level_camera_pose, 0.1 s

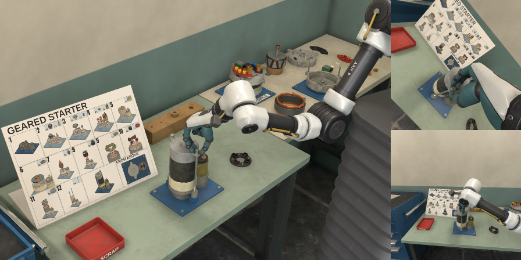R 52 902 1256, 1 100 0, -89 0 46, 14, tips 15 32 124, 23 61 125, 6 61 126, -10 40 66, -21 39 59. Base. Camera 1107, 3 56 83, 100 -5 0
R513726564501600500411500546014t500500500i500500500m500500500r500500500l500500500 B500500500

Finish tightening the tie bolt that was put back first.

R513725564500600500401500513015i500499500
